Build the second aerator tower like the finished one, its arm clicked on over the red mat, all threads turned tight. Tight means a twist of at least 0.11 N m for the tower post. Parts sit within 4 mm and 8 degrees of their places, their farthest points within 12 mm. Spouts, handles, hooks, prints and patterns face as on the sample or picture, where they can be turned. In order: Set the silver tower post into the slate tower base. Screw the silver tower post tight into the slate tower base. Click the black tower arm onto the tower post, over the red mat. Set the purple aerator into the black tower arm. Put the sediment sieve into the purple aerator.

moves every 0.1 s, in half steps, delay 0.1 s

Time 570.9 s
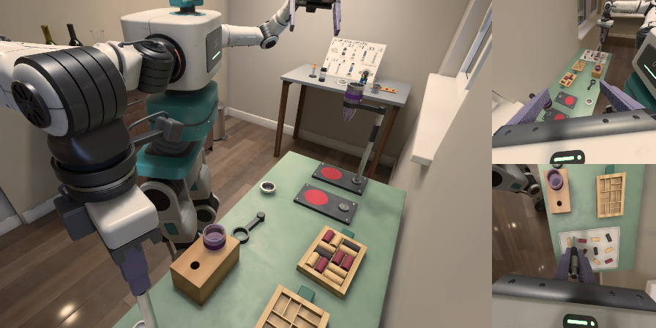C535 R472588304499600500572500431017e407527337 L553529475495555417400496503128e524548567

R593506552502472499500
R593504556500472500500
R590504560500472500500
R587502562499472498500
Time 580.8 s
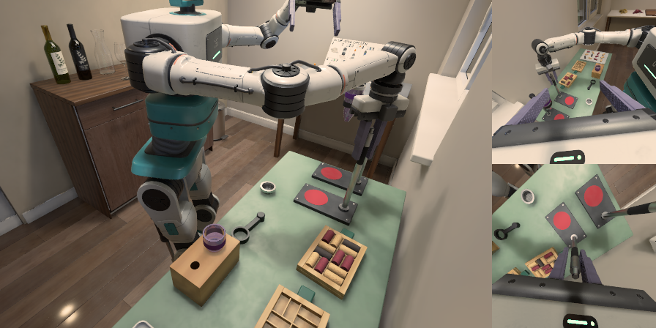C535 R586599407500600500590500543028e520542373 L553529475495555417400496504128e524548567

R500500500500390500500
R500500500500390500500
R500498500500392500500
R500498500500408500500
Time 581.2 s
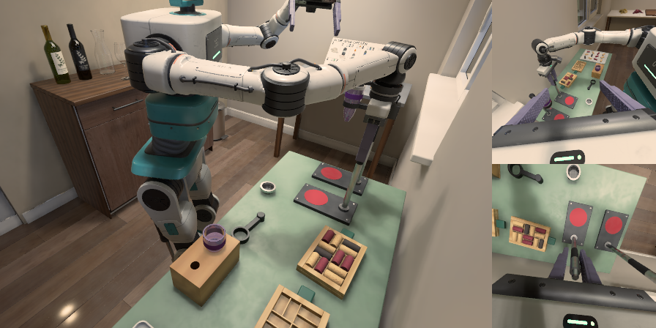C535 R586599407500600500529500596028e520541373 L553529475495555417400496504128e524548567

R500500500499430498500
R500502500499460498500
hold
hold
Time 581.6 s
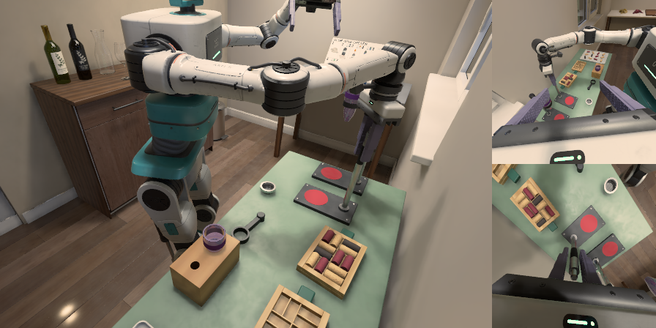C535 R586599407501600500486500599028e520541372 L553529475495555417400496504128e524548567

R500500500500500500480
hold
hold
hold
hold
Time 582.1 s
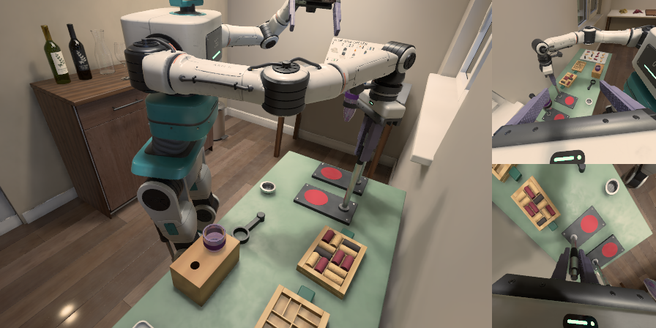C535 R586599407501600500486500599017e520541372 L553529475495555417400496504128e524548567

hold
R500500500501504502500
R500500500501526502500
R499500498501552502500
R499500498501578502500
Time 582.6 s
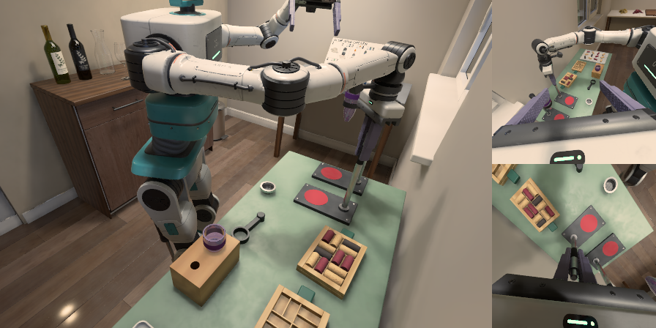C535 R586599408501600500499500600017e520541373 L553529475495555417400496504128e524548567

R499500498501594502500
R501500497501602502500
R501500497501604502500
R499500498501604502500
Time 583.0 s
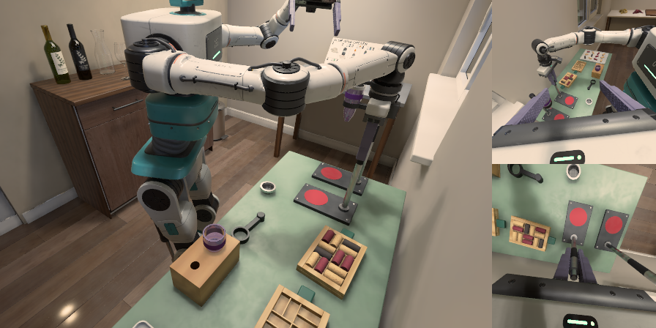C535 R586599408501600500564500577017e520541373 L553529475495555417400496504128e524548567

R498500496503604501500e500510500 Le500502500
R498500496503602501500
R498500496503602501500
R498500496503604501500
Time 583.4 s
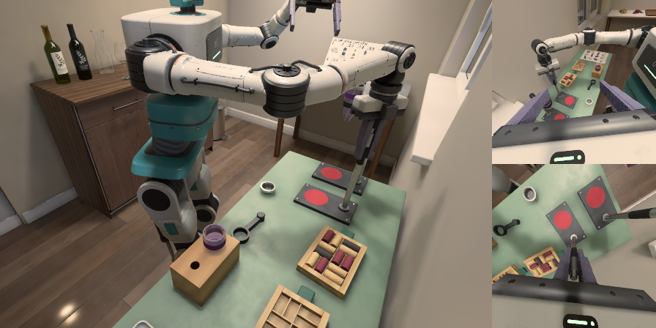C535 R587599408500600499599500510017e521543374 L554529475495555417400496504128e524548567

R498500496502604499500
R497500495502604499500
R496500496502604499500
R496500496502602499500
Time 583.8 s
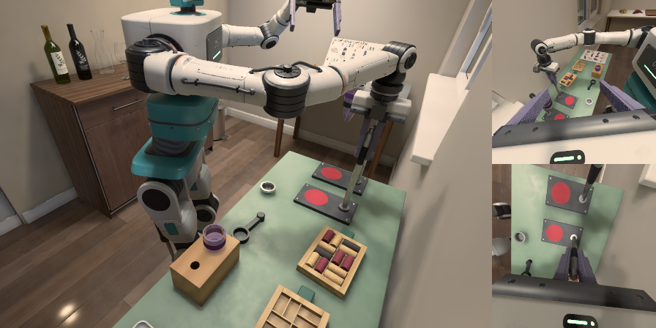C535 R587599408500600499578500437017e521543374 L554529475495555417400496504128e524548567

R496500496502602499500
R494498496502604499500
R494498496500604500500
R495498498500602500500
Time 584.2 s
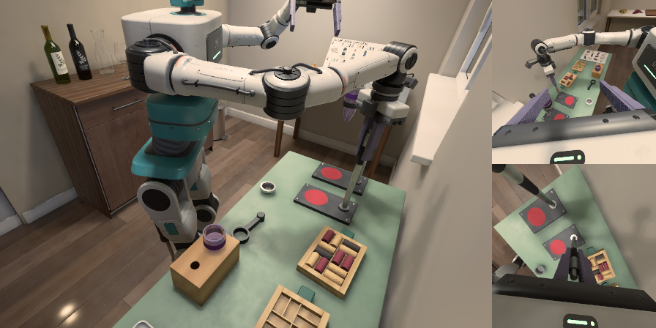C535 R587599408500600500511500401017e521544374 L554529475495555417400495504128e524548567

R495498498500602500500
R493498499500604500500
R493498499500604500500
R494498501500602500500
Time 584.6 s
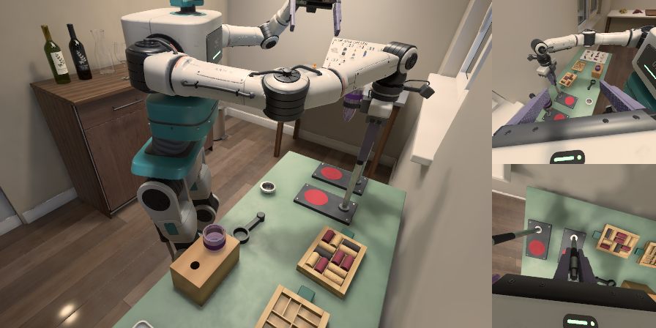C535 R587599407500600500438500422017e520545374 L554529475495555417400496504128e524548567

R494498501500602500500e501512502
R494498501500602500500
R496498502500602500500
R496498502500602500500
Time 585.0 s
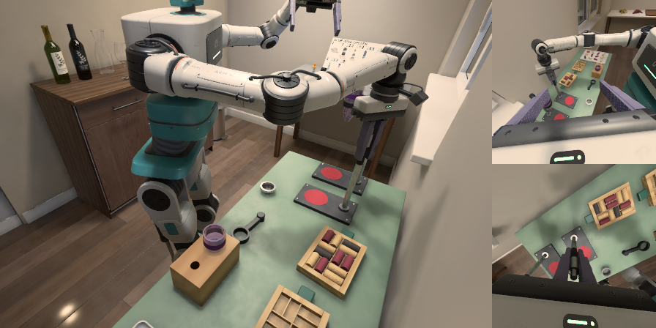C535 R587599407500600500401500487017e521547374 L554529475495555417400496504128e524548567

R496498502500600500511
R498498501500586500500
R498498501502566499500
R498500501500536500500
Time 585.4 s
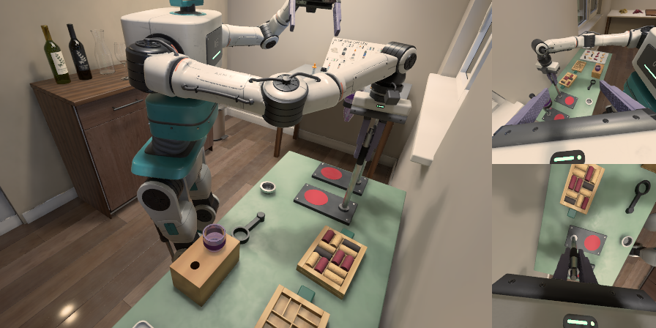C535 R586599407500600500412500548028e521547375 L553529475495555417400496504128e524548567

R500500500500512500500
hold
hold
hold
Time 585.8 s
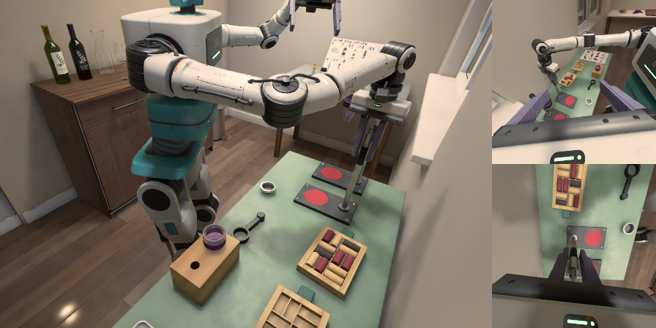C535 R586599407500600500421500562028e520548374 L553529475495555417400496504128e524548567

hold
R500500500500474500500
R500500500500446500500
R500500500500422500500
R500500500500406500500
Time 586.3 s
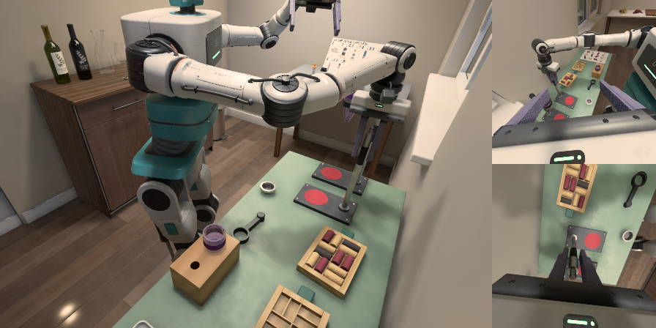C535 R586599407500600500408500538028e520547374 L553529475495555417400496504128e524548567

R500500500500398500500
R500500500500396500500
R500500500500398500500
R500500500500398500500
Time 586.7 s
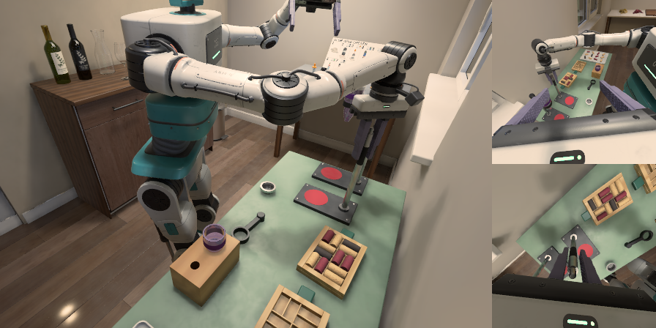C535 R586599407500600500407500463028e520546374 L553529475495555417400496504128e524548567

R500500500499396498500
R502500499499396498500
R500500500500398500500
R500500500500398500500
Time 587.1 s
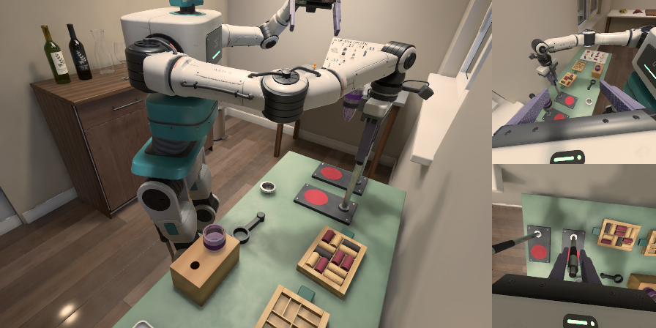C535 R586599407500600500451500413028e520545374 L553529475495555417400496504128e524548567

R500500500500398500500
R500500500500398500500
R501500502500396500500
R500500500500396500500
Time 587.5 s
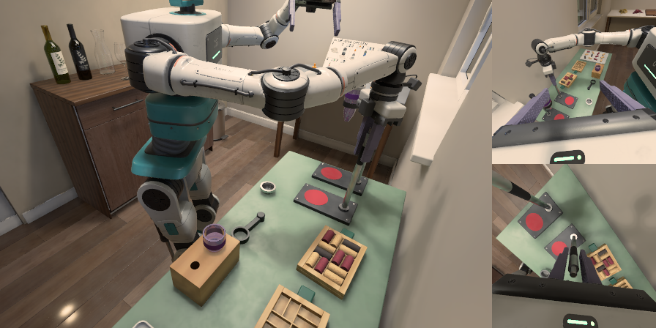C535 R586599407500600500535500406028e520543373 L553529475495555417400496504128e524548567

R500500500500398500500
R500500500502398499500
R500500500500396500500
R500500500500396500500
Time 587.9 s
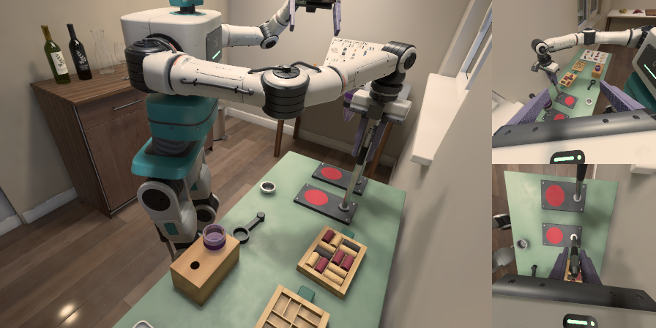C535 R586599407500600500586500449028e520543373 L553529475495555417400496504128e524548567

R500500500500398500500
R500500500500398500500
R500500500500398500500
R500500500500398500500
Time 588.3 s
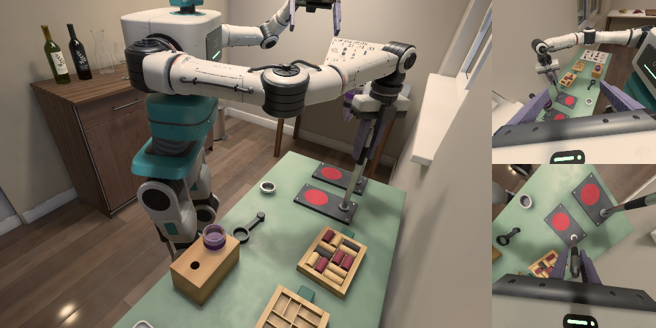C535 R586599407500600500594500534028e520542373 L553529475495555417400496504128e524548567

R500500500500398500500
R500500500500396500500
R500500500500396500500
R500500500499400498500
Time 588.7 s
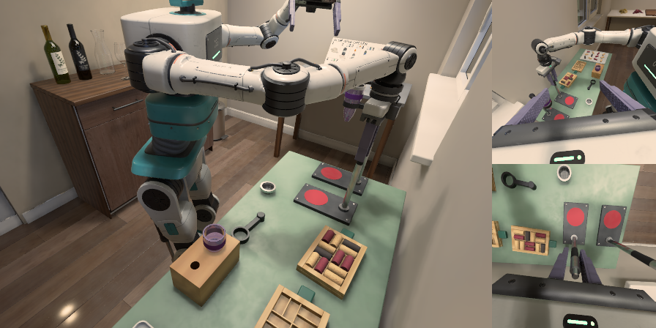C535 R586599407500600500543500590028e520541373 L553529475495555417400496504128e524548567

R500500500499414498500
R500500500500434500500
R500500500500464500500
R500500500500488500500
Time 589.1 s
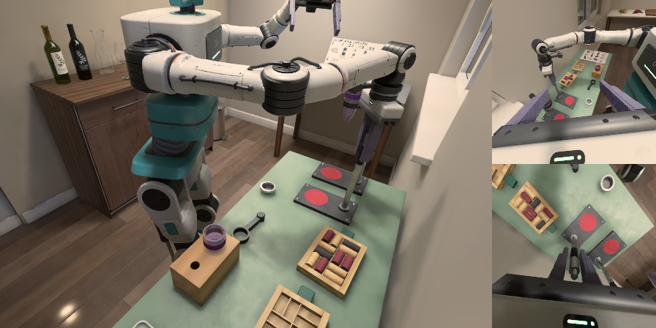C535 R586599407500600500487500599028e520541373 L553529475495555417400496504128e524548567

hold
R500500500500502500480
R500500500
hold
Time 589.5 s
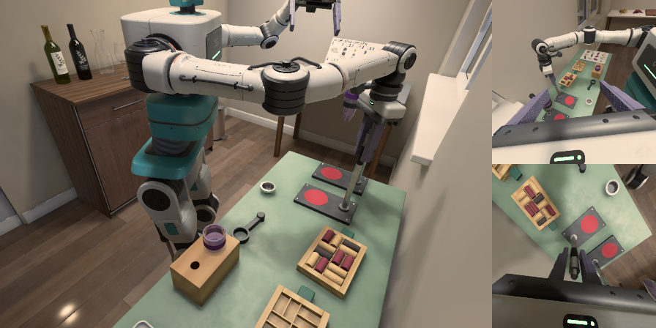C535 R586599407500600500485500599028e520541373 L553529475495555417400496504128e524548567

hold
hold
hold
R499500498500504500500
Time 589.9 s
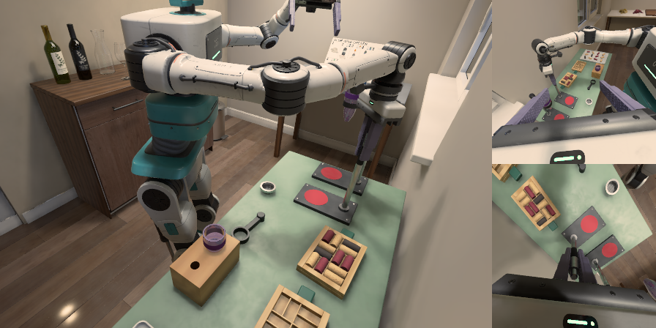C535 R586599407501600500485500599017e520541373 L553529475495555417400496504128e524548567

R499500498500526500500
R499500498501552502500
R500500500501576502500
R499500498501594502500
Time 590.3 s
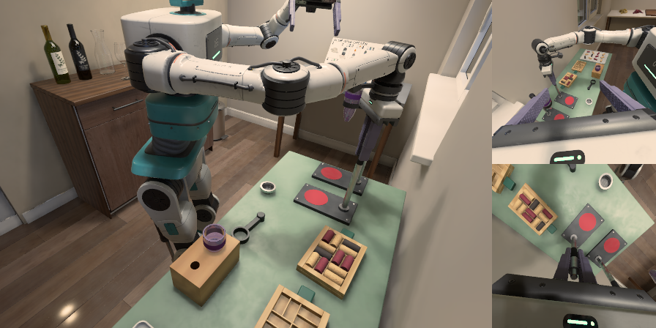C535 R586599408501600500512500599017e520541373 L553529475495555417400496504128e524548567

R499500498501602502500
R499500498501602502500e501508502
R499500498501602502500
R498500496501604502500
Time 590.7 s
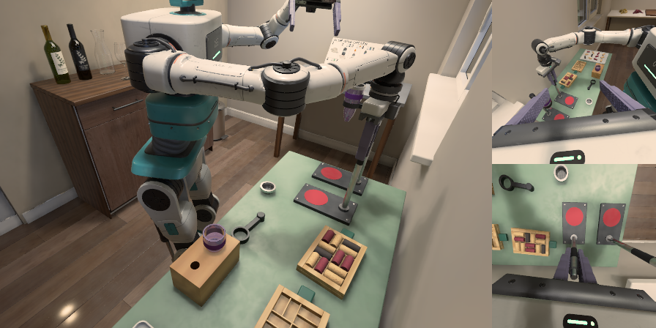C535 R586599408500600500577500564017e520542373 L553529475495555417400496504128e524548567

R498500496503604501500
R498500496503604501500
R498500496503604501500
R498500496502602499500
